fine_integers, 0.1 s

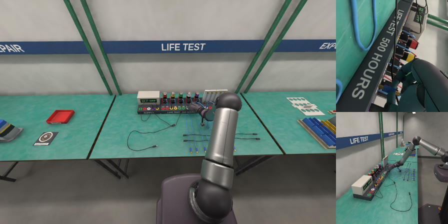R 746 -93 71, 91 -17 -37, 19 98 3, 0, tips 18 36 106, 18 57 108, 7 45 63, -10 43 56, -22 42 50. Base. Camera 22 151 786, 67 -2 -74, -3 -100 0
74628,-9319,7115,2071,19380,-1023,19,1785,3592,10620,1838,5712,10812,676,4510,6288,-977,4295,5560,-2176,4231,5038,0,0,0

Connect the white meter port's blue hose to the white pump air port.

74552,-9413,6298,2068,19395,-1034,0,2190,6244,8668,2463,3268,8864,677,4500,6232,-989,4284,5544,-2148,4204,5021,-1,-9,0
